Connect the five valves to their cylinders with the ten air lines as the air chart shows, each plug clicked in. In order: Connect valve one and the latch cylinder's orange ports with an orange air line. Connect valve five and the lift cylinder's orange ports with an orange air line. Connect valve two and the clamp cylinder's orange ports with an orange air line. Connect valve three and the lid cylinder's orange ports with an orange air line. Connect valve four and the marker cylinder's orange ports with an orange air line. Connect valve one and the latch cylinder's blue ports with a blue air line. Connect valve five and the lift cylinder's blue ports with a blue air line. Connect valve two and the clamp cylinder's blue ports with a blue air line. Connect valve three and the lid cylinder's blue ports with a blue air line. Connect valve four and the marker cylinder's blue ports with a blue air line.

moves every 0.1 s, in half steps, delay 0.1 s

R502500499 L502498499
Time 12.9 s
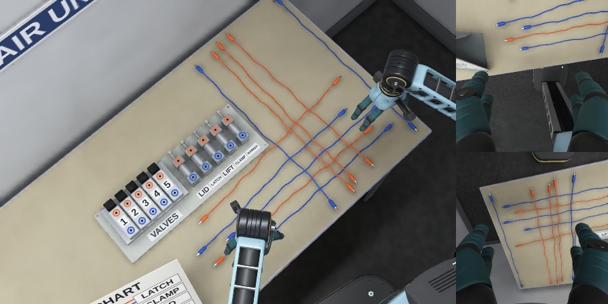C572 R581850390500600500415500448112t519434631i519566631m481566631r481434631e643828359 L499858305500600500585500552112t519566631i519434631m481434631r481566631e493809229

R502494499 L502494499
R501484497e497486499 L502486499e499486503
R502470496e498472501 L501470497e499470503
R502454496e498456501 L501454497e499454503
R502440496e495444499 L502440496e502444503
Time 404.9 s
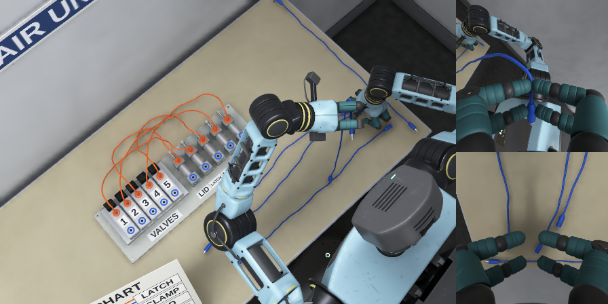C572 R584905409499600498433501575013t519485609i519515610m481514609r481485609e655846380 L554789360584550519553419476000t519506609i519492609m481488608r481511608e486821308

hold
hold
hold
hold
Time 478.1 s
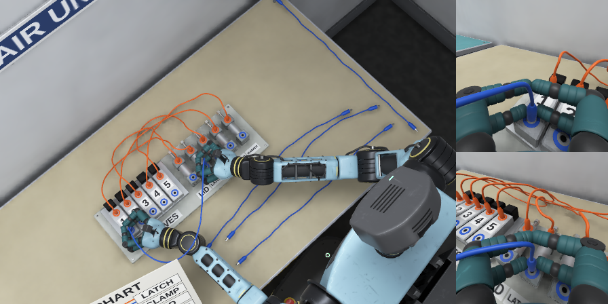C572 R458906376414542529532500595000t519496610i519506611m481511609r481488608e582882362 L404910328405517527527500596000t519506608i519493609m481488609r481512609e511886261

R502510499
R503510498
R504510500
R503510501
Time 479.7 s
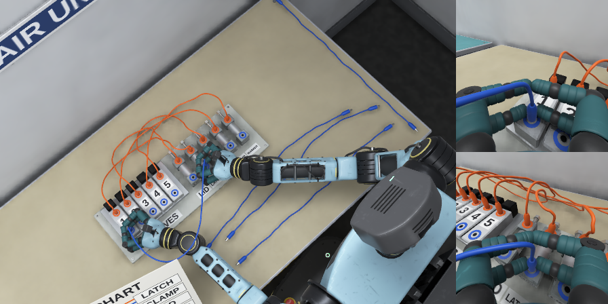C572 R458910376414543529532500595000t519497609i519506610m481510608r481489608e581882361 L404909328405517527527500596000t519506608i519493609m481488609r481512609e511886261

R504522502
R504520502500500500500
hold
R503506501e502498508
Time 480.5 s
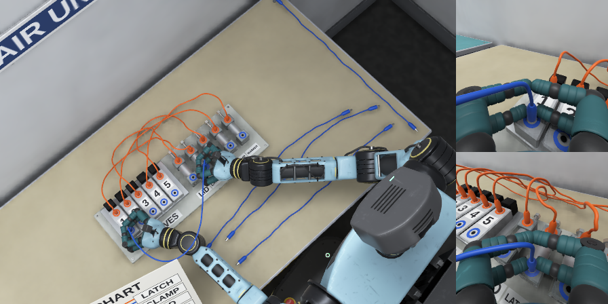C572 R457911376414543529532500595000t519497609i519506610m481510608r481489607e581882361 L403910328405517527527500596000t519506608i519493609m481488609r481512609e511886261

hold
hold
R502498499 L503496498
R502494499499500498500 L502494499
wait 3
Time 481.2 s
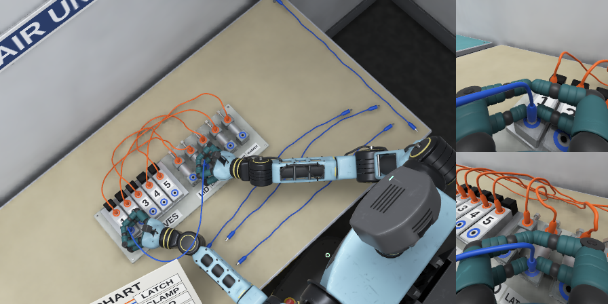C572 R457911376415544529532501595000t519497609i519506610m481510608r481489607e581882362 L403909328405517527527500596000t519506608i519493609m481488609r481512609e511886261

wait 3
L503498498
L505498497
hold
hold
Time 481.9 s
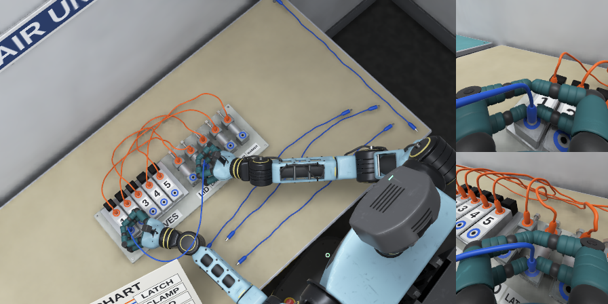C572 R457911376415543529532501595000t519497609i519506610m481510608r481489608e581882362 L403909328405517527527500596000t519506608i519493609m481488609r481512609e511886261

hold
Li500501499
Lt500505501i500496500m500499500r500500499
L503496498t500510501i500491501m500497501r500503500
Lt500511501i500490501r500503500
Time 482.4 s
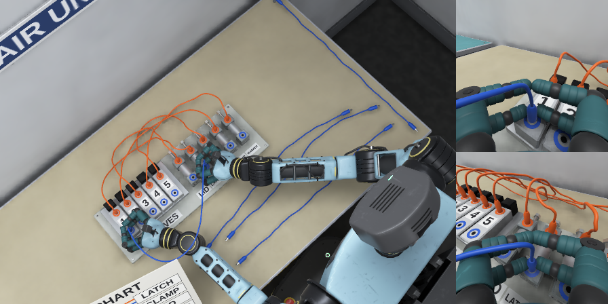C572 R457911376415543529532501595000t519497609i519506610m481510608r481489608e581882362 L403909328405517527527500596000t519507608i519492609m481488609r481512609e511886261

Lt500507500i500493500r500503500
Lt500502500i500497500
Lm500499500r500501500
L504496500t500499500i500501500
L506494499
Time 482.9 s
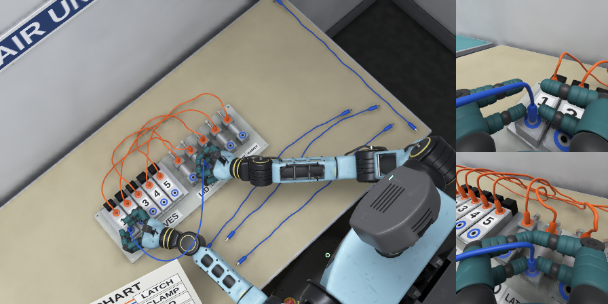C572 R457911376415543529532501595000t519497609i519506610m481510608r481489608e581882362 L404909327405517527527500596017t519517609i519483609m481485609r481515609e511886261

L508490498t500499500
L506490499
Lt500499500i500501500
hold
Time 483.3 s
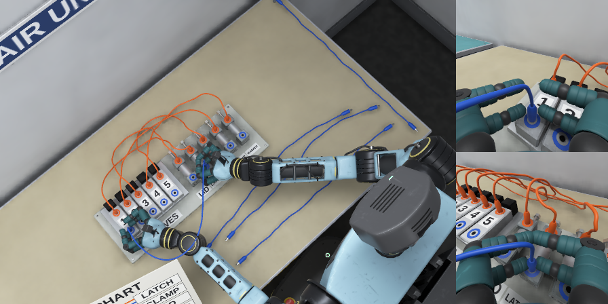C572 R457911376415543529532501595000t519497609i519506610m481510608r481489608e581882362 L404908327405517527527500596015t519516609i519484609m481485609r481515609e512886261

hold
Lt500495500i500505500m500505500r500495500
L503498498
Lt500495500i500505500m500505500r500495500
Lt500495500i500505500m500500499r500500499
Lt500495500i500505500r500500499
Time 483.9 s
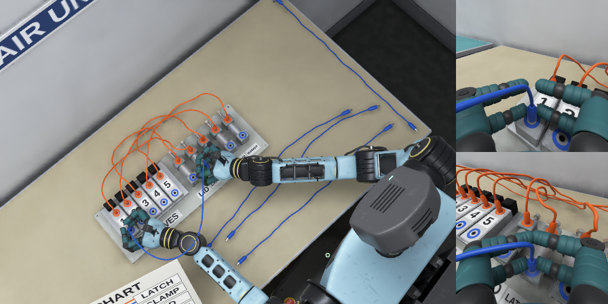C572 R457911376415543529532501595000t519497609i519506610m481510608r481489608e581882362 L404908327405517527527500596005t519511609i519489609m481488610r481512610e512886261

Lt500495500i500505500
Lt500499499i500502498m500504498r500496498
Lt500496495i500507493m500511493r500490493
Lt500499497i500503496m500507496r500494496
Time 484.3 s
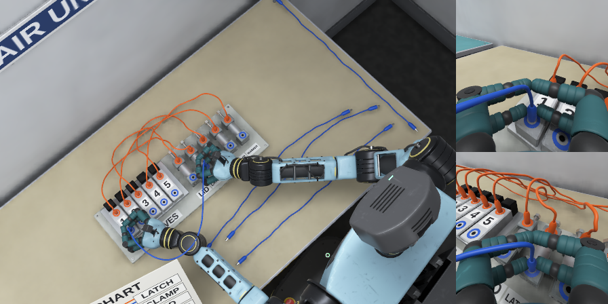C572 R457911376415543529532501595000t519497609i519506610m481510608r481489608e581882362 L404908327405517527527500596000t519506610i519493610m481487609r481513609e512886261

Lt500501500i500500499m500503499r500498499
Lm500502499r500498499
hold
L502498499
Lt500495496i500508495m500510493r500490493
Lt500490492i500514488m500517486r500483486
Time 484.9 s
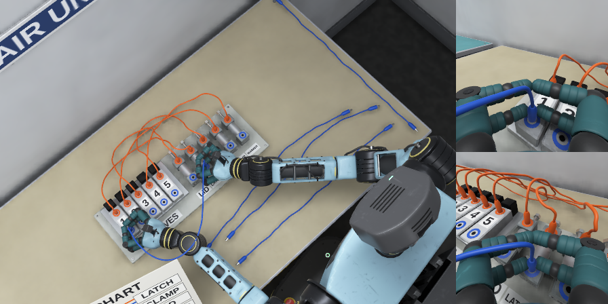C572 R457911376415543529532501595000t519497609i519506610m481510608r481489608e581882362 L404908327405517527527500596000t519507608i519493608m481489609r481512609e512886261

Lt500490491i500515486m500518483r500481483
L503498498t500493494i500510491m500514488r500486488
Lt500498498i500505496m500509493r500490493
Lt500501500i500500499m500505497r500495497
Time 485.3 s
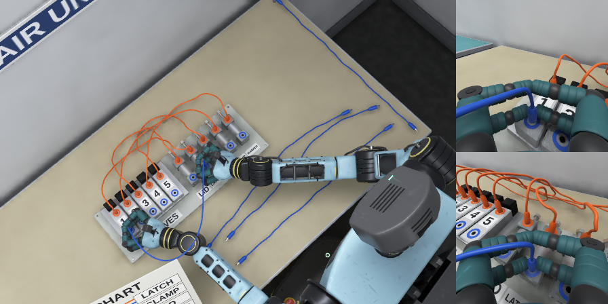C572 R457911376415543529532501595000t519497609i519506610m481510608r481489608e581882362 L404908327405517527527500596000t519505607i519495606m481490609r481511608e512886261

L503500498t500503501i500496501m500501499r500498499
L503504498t500503501r500498499
L502508499
L502512499t500496497i500506495m500510493r500490493
L502510499t500490493i500514489m500517486r500483486
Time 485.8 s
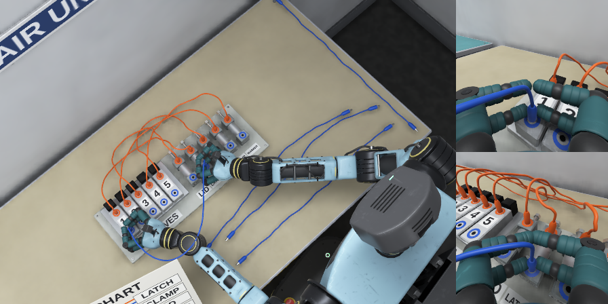C572 R457911376414543529532501595000t519497609i519506610m481510608r481489608e581882362 L404909327405517527527500596001t519509608i519492607m481489609r481512609e512886261

L502508499t500489490i500516485m500519481r500480481
L503508498t500492493i500512490m500517484r500482484
L503508498t500496496i500507494m500513489r500486489
L505506497t500499499i500502498m500509493r500491493
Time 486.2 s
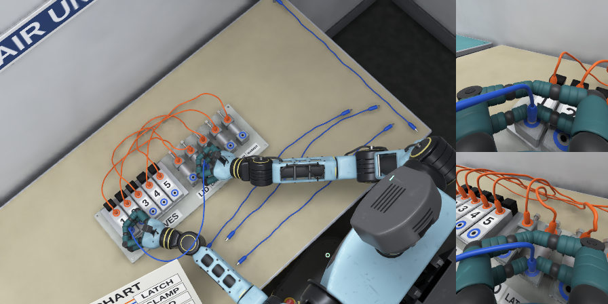C572 R458911376414543529532501595000t519497609i519506610m481510608r481489608e581882362 L404909328405517527528500596000t519505605i519496604m481490608r481510608e511886261

L505500497t500502501i500497501m500505497r500495497
L505498497t500505502i500494503m500501499r500499499
Lt500504502
Lt500499500i500501500m500505496r500494496
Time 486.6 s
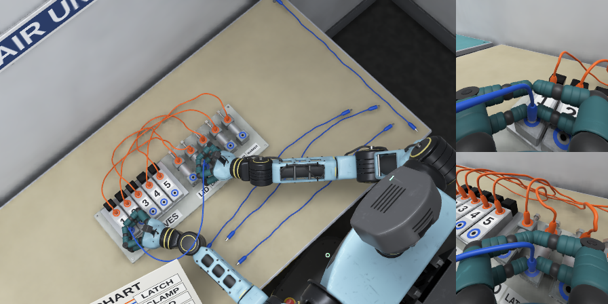C572 R457911376414543529532501595000t519497609i519506610m481510608r481489608e581882362 L404909327405518527528500596001t519509607i519492606m481489609r481512609e512886261

Lt500493495i500510493m500513490r500486490
Lt500488490i500516485m500519482r500481482
Lt500490492i500514487m500519482r500481482
Lt500494495i500510492m500517485r500483485
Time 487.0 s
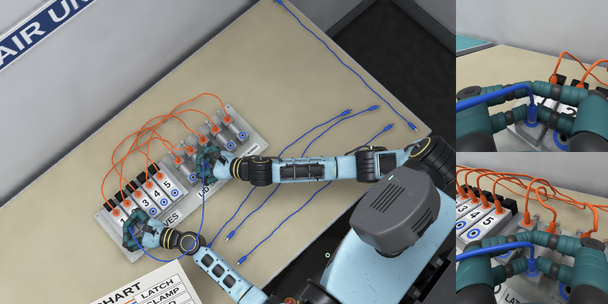C572 R457911376415543529532501595000t519497609i519506610m481510608r481489608e581882362 L404909328405517527527500596000t519506604i519496603m481490608r481510608e512886261

L505496497t500498498i500504496m500512489r500487489
Lt500507502i500494502m500503496r500497496
Lt500513504i500486505m500495500r500504500
Li500486506m500494501r500504501
Lt500507503i500490504m500495501r500504500
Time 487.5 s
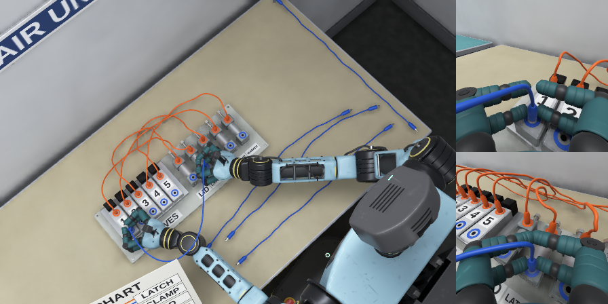C572 R457911376415543529532501595000t519497609i519506610m481510608r481489608e581882362 L404909327405517527527500596004t519512606i519491605m481489608r481512609e512886261

Lt500501501i500496502r500503500
L502496499498500497500i500500501m500499500r500501500
L500496500498500492500t500498500
L500494500495498484500r500499500
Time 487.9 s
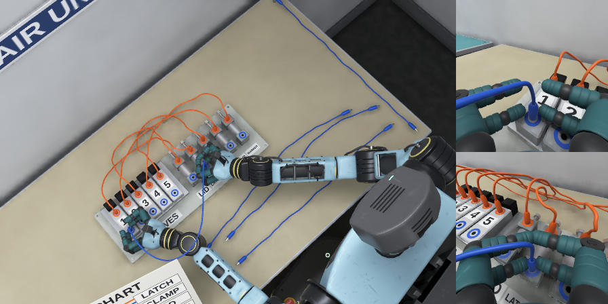C572 R457911376415543529532501595000t519497609i519506610m481510608r481489608e581882362 L404909327405518527527500596019t519518609i519482609m481484609r481516609e512886261

L501494502494498478500i500501500
L501494502493500472500i500501500
L502494503493500472500t500499500i500501500
L502496503495502480500i500501500
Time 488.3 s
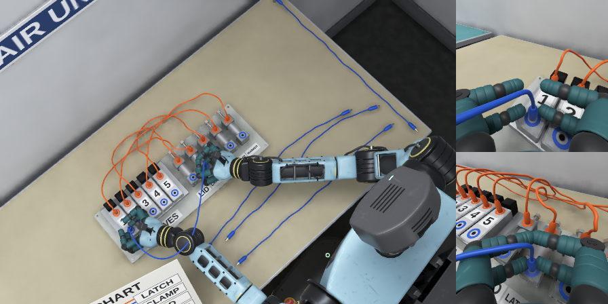C572 R457911376415543529532501595000t519497609i519506610m481510608r481489608e581882362 L404909327408531525526500596017t519516609i519483609m481484609r481515609e511886261

L503498501t500499500i500501500
Li500501500
hold
hold
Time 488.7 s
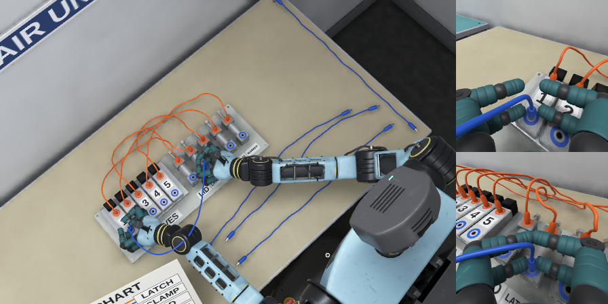C572 R457911376415543529532501595000t519497609i519506610m481510608r481489608e581882362 L404909328411537525527500596015t519515609i519484609m481484609r481515609e508885261

hold
Lt500495500i500505500m500505500r500495500
hold
L503498498t500495500i500505500m500505500r500495500
Lt500495500i500505500m500499500r500501500
Lt500495500i500505500r500501499
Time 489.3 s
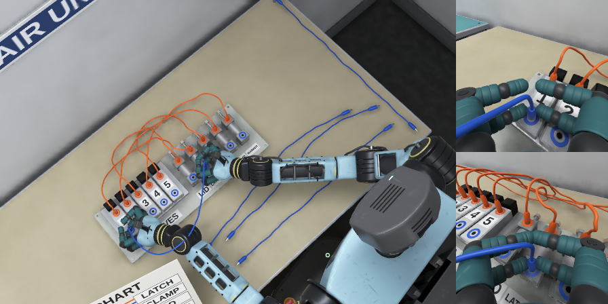C572 R457911376415543529532501595000t519497609i519506610m481510608r481489608e581882362 L404909328411537525527500596006t519511609i519489609m481488610r481512610e508885261

Lt500495500i500505500m500499499
Lt500500499i500502498m500503498r500497498
Lt500497496i500507494m500510494r500490494
Lt500499498i500503496m500506497r500494497
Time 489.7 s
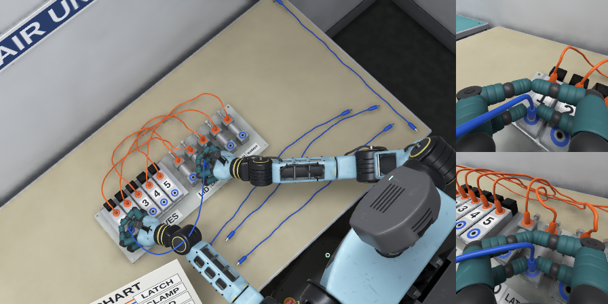C572 R457911376415543529532501595000t519497609i519506610m481510608r481489608e581882362 L404909328411537525527500596000t519506609i519493610m481487609r481513609e509885261

Lt500501500i500500499m500502499r500498499
Lt500501501m500502499r500498499
hold
Lt500498498i500504497m500506496r500494496
Lt500493494i500511491m500513490r500487490
Lt500489490i500516485m500519483r500481483
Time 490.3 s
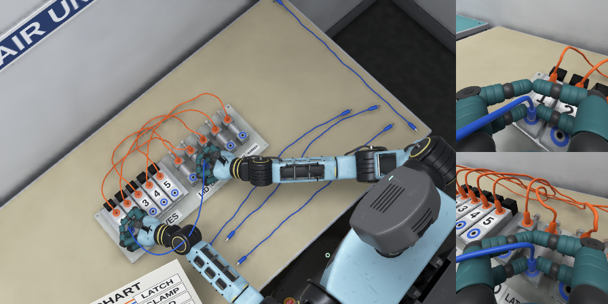C572 R457911376415543529532501595000t519497609i519506610m481510608r481489608e581882362 L404909328411537525527500596000t519507608i519493608m481488609r481512609e509885261

L502498499t500492494i500512490m500516487r500484487
L502498499t500492494i500512490m500516487r500484487
L500500500t500490492i500515486m500519483r500481483
hold
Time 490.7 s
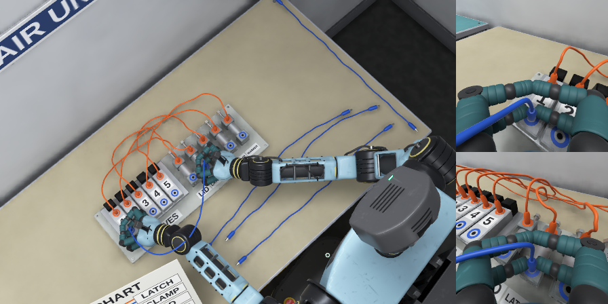C572 R457911376415543529532501595000t519497609i519506610m481510608r481489608e581882362 L403909328411537525527500596000t519506606i519496606m481489608r481510608e508885261

hold
Lr500482483
hold
Lt500492493i500513488m500517485r500483485
Lt500495495i500508492m500514489r500487489
Lt500497497i500506494m500512491r500489491
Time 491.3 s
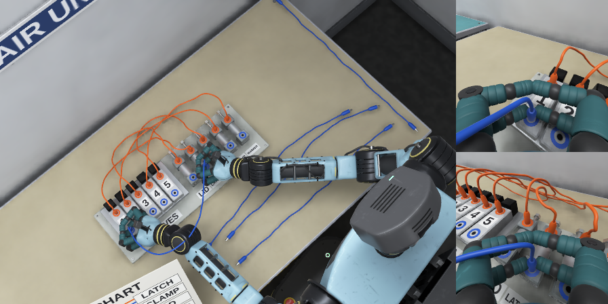C572 R457911376414543529532501595000t519497609i519506610m481510608r481489608e581882362 L403909328411537525527500596000t519505606i519496606m481490608r481510608e508885261

Lt500501499i500501497m500508494r500492494
L503498498t500507501i500493501m500501498r500499498
Lt500512503i500487503m500496501r500504501
Li500488504m500496501r500505501
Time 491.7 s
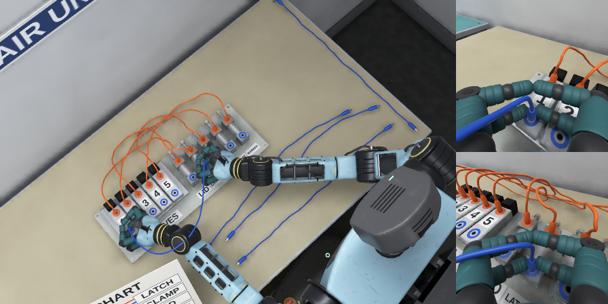C572 R457911376415543529532501595000t519497609i519506610m481510608r481489608e581882362 L403909328411537525527500596001t519510606i519492606m481488608r481511608e508885261

Lt500506502m500496501
Lt500501500i500497501
L503496498t500499500m500499500
L506494499499500503500i500501500
L508492498500498504500t500499500m500501500
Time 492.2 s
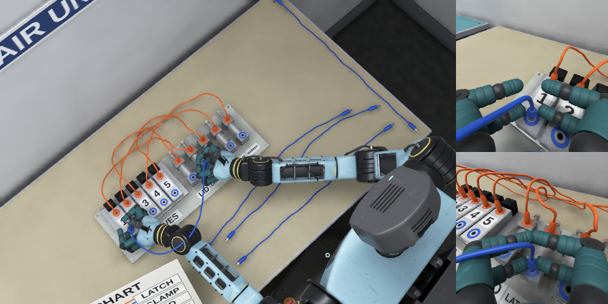C572 R457911376415543529532501595000t519497609i519506610m481510608r481489608e581882362 L403909328411537525527500596019t519518609i519483609m481484609r481515609e508885261

L508492498501498506500t500499500
L508494498i500501500
hold
Lt500499500i500501500
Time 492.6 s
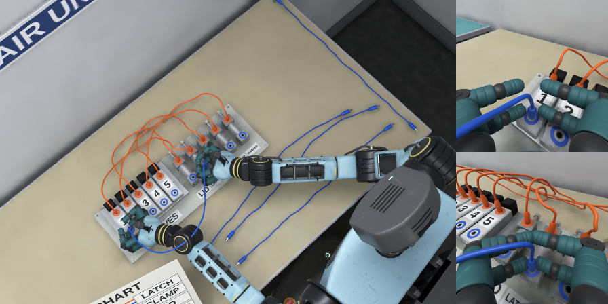C572 R457911376415543529532501595000t519497609i519506610m481510608r481489608e581882362 L404908327410535525526500596016t519516609i519484609m481485609r481516609e510885261

hold
hold
Lt500495500i500505500m500505500r500495500
hold
Lt500495500i500505500m500505500r500495500
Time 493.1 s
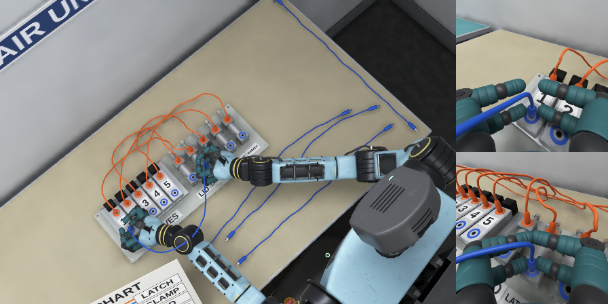C572 R457911376415543529532501595000t519497609i519506610m481510608r481489608e581882362 L404908327409535525526500596010t519513609i519486609m481487609r481514609e510886261

Lt500495500i500505500m500500499r500500499
Lt500495500i500505500m500499499r500500499
Lt500495500i500505500
Lt500501500i500500499m500502499r500498499
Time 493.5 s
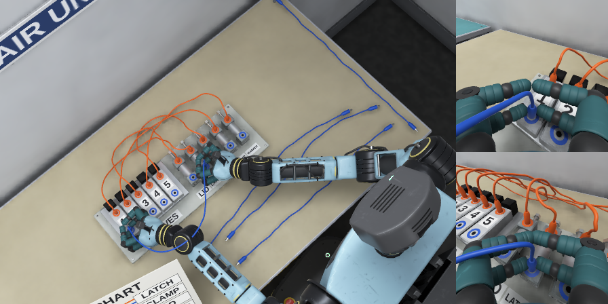C572 R457911376415543529532501595000t519497609i519506610m481510608r481489608e581882362 L404908327410535525526500596000t519507609i519492609m481487609r481513609e510886261

Lt500500499i500502498m500505498r500496498
Li500501498m500504498r500497498
Lt500497498i500504497m500506496r500494496
Lt500496497i500507495m500509494r500491494
Li500506496m500508495r500492495
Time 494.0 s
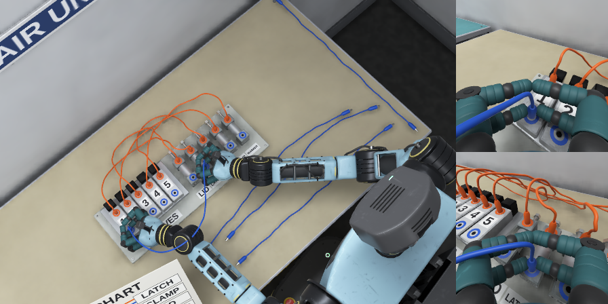C572 R457911376415543529532501595000t519497609i519506610m481510608r481489608e581882362 L404908327409535525526500596000t519507608i519493608m481488609r481512609e510886261

Lt500501500i500500499m500503499r500497499
Li500499501m500502499r500498499
L502498499
L500498500
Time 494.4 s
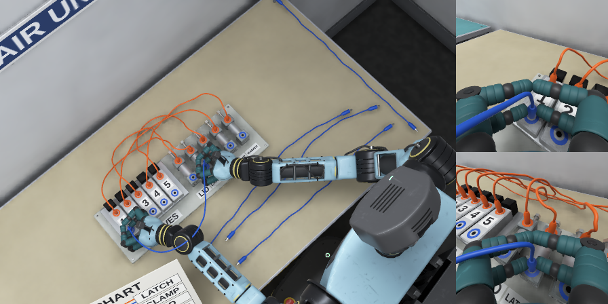C572 R457911376415543529532501595000t519497609i519506610m481510608r481489608e581882362 L404908327409535525526500596000t519507608i519493608m481488609r481512609e510886261

L498498501t500499499i500502498m500504497r500496497
Lt500496498i500505496m500508495r500492495
L500500500t500495497i500507494m500510493r500490493
L500498500t500497498i500505497m500508495r500492495
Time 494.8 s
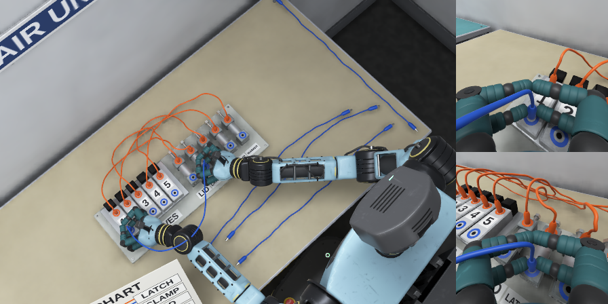C572 R457911376415543529532501595000t519497609i519506610m481510608r481489608e581882362 L404908328410535525526500596000t519506607i519494607m481489609r481512609e509885261

Lt500501500i500500501m500502498r500498498
Lt500502501i500499501m500502499r500498499
Li500499500
hold
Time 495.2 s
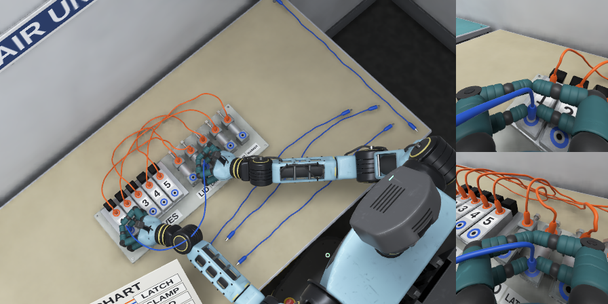C572 R457911376415543529532501595000t519497609i519506610m481510608r481489608e581882362 L404908328410535525526500596000t519508608i519493608m481488609r481512609e509885261

Lt500497498i500503497m500506496r500494496
Lt500493495i500509493m500512492r500489492
L501500497t500490492i500515487m500517485r500483485
Lt500493495i500511492m500514489r500486489
Lt500497498i500505496m500509493r500490493
L503502498t500501500i500500499m500505497r500495497
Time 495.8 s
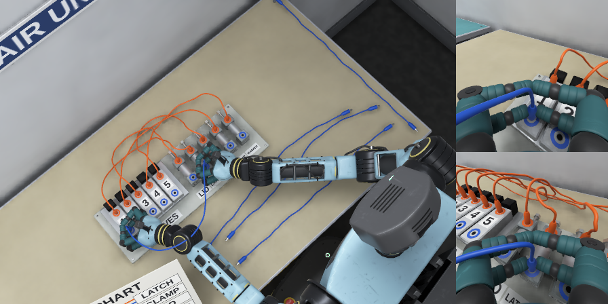C572 R457911376415543529532501595000t519497609i519506610m481510608r481489608e581882362 L403908328410535525526500596000t519505607i519495606m481490608r481511608e509885261

L503504498t500503501i500496501m500501499r500499499
L503506498t500503501
Lm500502499r500498499
Lt500496497i500506495m500510494r500490494
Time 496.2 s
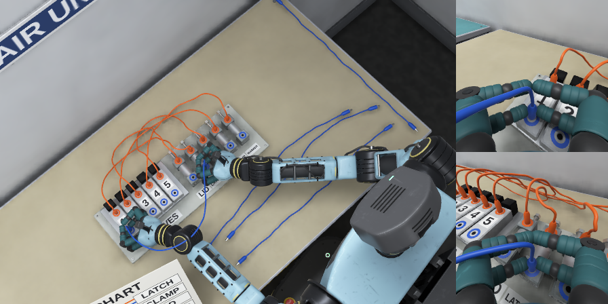C572 R457911376415543529532501595000t519497609i519506610m481510608r481489608e581882362 L404909328409535525526500596000t519508607i519493607m481488608r481512609e509885261

Lt500490492i500514488m500516487r500483487
Lt500489490i500516485m500519483r500481483
Lt500491492i500514488
Lt500491493i500513489
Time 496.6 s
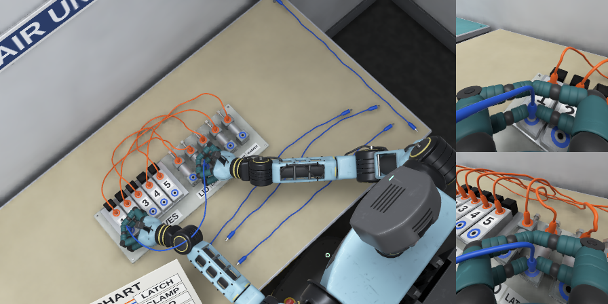C572 R457911376415543529532501595000t519497609i519506610m481510608r481489608e581882362 L404909328410535525526500596000t519506606i519495604m481490608r481511608e509885261

hold
L502502499
L501506497i500514489
L501510497t500490493
L501514497r500482484
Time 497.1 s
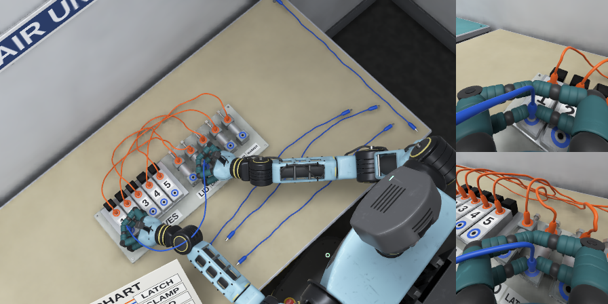C572 R457911376414543529532501595000t519497609i519506610m481510608r481489608e581882362 L404909328409535525526500596000t519506606i519496605m481490608r481511608e509885261

L501516497m500518484
L501516497
hold
L499514498
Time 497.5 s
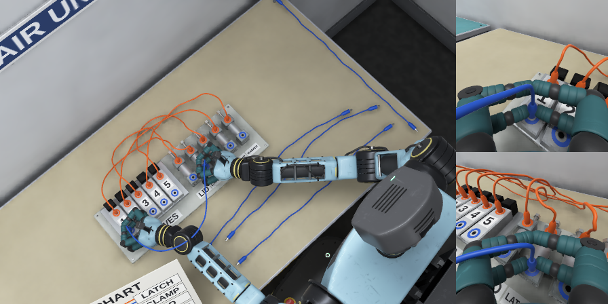C572 R458911376414543529532501595000t519497609i519506610m481510608r481489608e581882362 L404911327410535525526500596000t519505606i519496605m481490607r481511608e509885262

L499506498r500481484
L501500497
L502496499
hold
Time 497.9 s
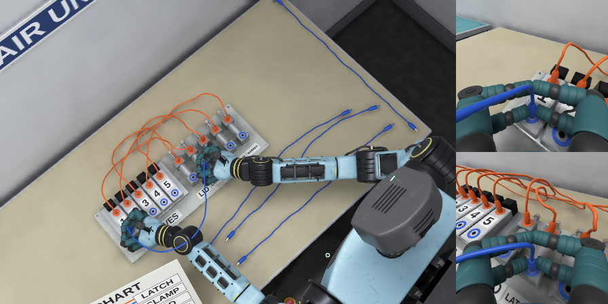C572 R458911376414543529532501595000t519497609i519506610m481510608r481489608e581882362 L404911328410535525526500596000t519505606i519496605m481490607r481511608e509885262

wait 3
Rt500509491i500483483m500485487r500515488 Lt500493494i500511491m500515488r500485487
Rt500499497i500495493m500494495r500506496 L502496499t500501499i500501498m500506495r500494495
R502498499t500490500i500507498m500503500r500497501 Lt500508502i500491503m500497501r500502501
Rt500489500i500510499m500505500r500495501 Lt500509502i500489503m500495501r500504501
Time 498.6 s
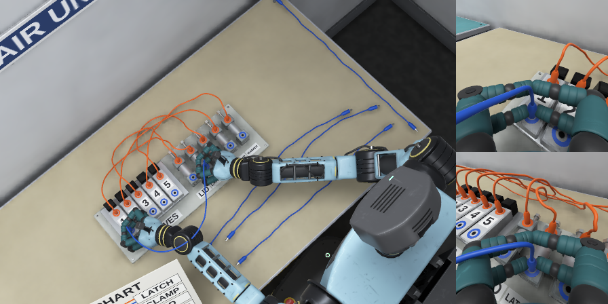C572 R457911376415543529532501595000t519496609i519506610m481511609r481489608e581882362 L404911327410535525526500596000t519506607i519496606m481490608r481511608e509885261

Rt500491501i500509501m500505500r500495501 Lt500507502i500491503m500495501r500504501
L502498499m500496501r500503501
Rm500501500r500499500 Lm500499500
Lr500500501
